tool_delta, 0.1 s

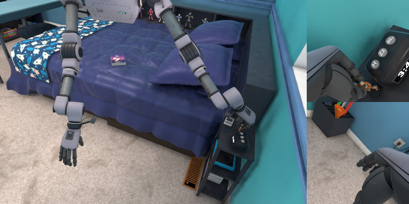R -313 835 587, 0 100 0, -10 0 -100, 96, tips 15 -12 123, 26 105 124, 5 106 125, -16 106 122, -40 102 103. L 536 743 739, 13 96 24, -88 0 47, 7, tips 15 -33 125, 21 -54 126, 5 -55 126, -11 -40 67, -27 -38 60. Base. Camera 810, 5 63 77, 100 -7 0

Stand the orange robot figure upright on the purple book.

R500500500 L500500500500500500493t502485495i500506497m500502497r500500497l500500497 B500500500
